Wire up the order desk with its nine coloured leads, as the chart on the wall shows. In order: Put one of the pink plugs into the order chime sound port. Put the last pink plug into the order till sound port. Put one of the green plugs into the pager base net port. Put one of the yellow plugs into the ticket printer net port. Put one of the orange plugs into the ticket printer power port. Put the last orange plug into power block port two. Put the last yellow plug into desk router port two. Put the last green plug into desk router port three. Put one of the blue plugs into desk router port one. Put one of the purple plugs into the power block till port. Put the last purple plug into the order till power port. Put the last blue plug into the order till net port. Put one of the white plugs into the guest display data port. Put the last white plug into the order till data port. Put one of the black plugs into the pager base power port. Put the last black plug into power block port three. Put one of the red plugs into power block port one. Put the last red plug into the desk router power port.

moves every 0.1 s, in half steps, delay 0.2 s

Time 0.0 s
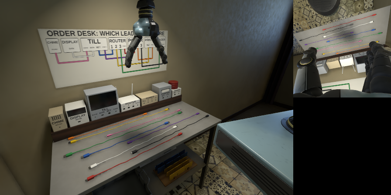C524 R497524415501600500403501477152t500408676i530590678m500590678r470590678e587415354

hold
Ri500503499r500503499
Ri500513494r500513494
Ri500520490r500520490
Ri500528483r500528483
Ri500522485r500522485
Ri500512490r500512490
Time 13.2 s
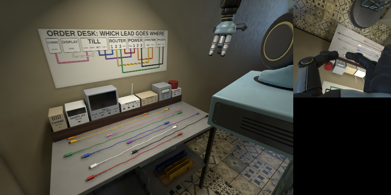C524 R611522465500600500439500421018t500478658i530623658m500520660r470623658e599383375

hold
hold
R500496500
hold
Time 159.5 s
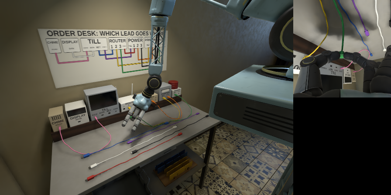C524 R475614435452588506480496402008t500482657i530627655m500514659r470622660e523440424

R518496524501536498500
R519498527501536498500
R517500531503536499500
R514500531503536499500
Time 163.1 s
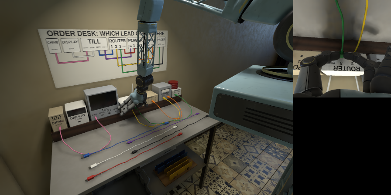C524 R475617474473588539416498446008t500483657i530627655m500514659r470621660e509447415

Ri500499501r500506495
hold
hold
R490498517r500506495
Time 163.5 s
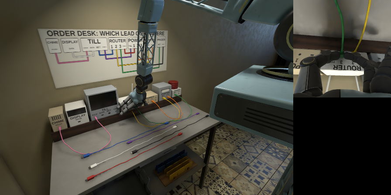C524 R474617476472588539417498444008t500483657i530626655m500514659r470622659e510447416

R489500519r500506494
hold
hold
R492498514t500509495m500486492r500499501
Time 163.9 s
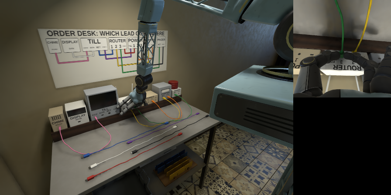C524 R473617477472588538417498444008t500483657i530626656m500514659r470627655e510447417

R493498512t500500501m500499500r500497503
R496500507t500499500m500500501
R499498502m500501500
R506492494t500498500r500498502
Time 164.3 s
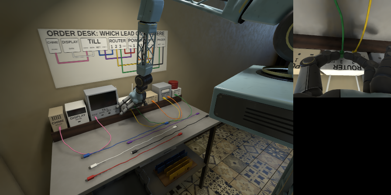C524 R473617477472588539417498445008t500482657i530626656m500514659r470628654e510447416

R512482484m500501500
R526466459499506502500t500496500m500504500
R539456439499510502500t500497500m500505500r500499501
R543464444500520500500i500499501
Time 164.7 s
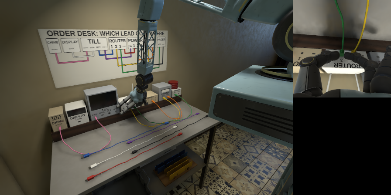C524 R475614474472588539416498445011t500480658i530626656m500515660r470626656e510445415

R546480460498530499500r500499501
R543492474498536499500
R542494483500536500500
R538498485500536500500
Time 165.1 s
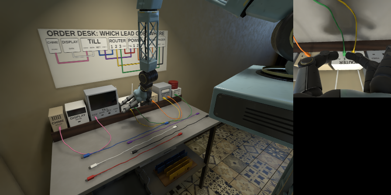C524 R484608464478588543408497460018t500478657i530625657m500520660r470625656e508436405

R535500488500538500500
R535500490500538500500
R534500492500536500500
R532500493500536500500
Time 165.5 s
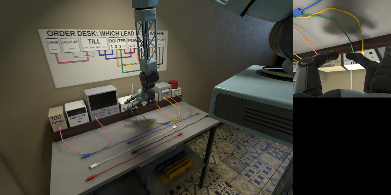C524 R493608461489588547401495486019t500478658i530625657m500520660r470625657e502436397

R532502493501536498500
R532502493501536498500
R533502494498536499500
R532502496500536500500
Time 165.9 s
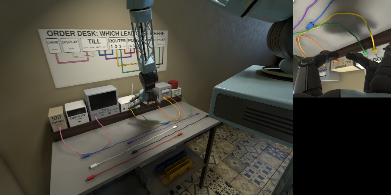C524 R500608459502588548401495513019t500478658i530625657m500520660r470625657e496438388

R533502496500536500500
R532502493501536498500
R532504496501536498500
R534504497500536500500
